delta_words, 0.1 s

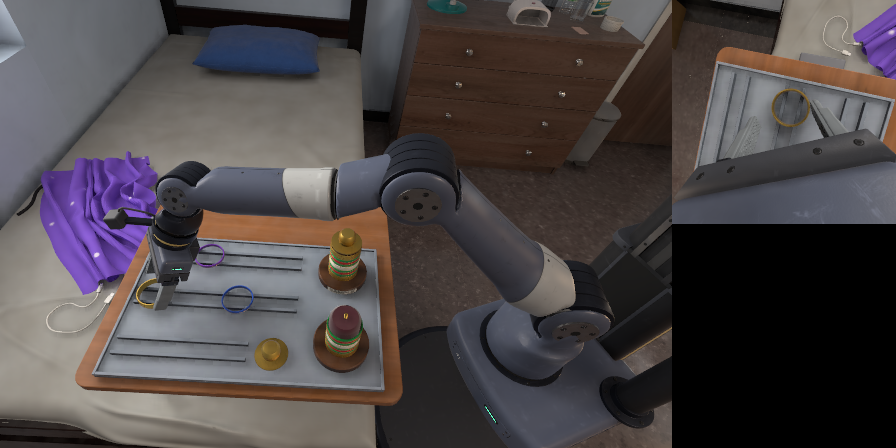R -285 585 367, -40 90 -20, -46 -1 89, 74. Base. Camera 644, 5 74 68, 100 -7 0

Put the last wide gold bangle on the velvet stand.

R left 15 down 4 away 4 tipleft 1 B500500500
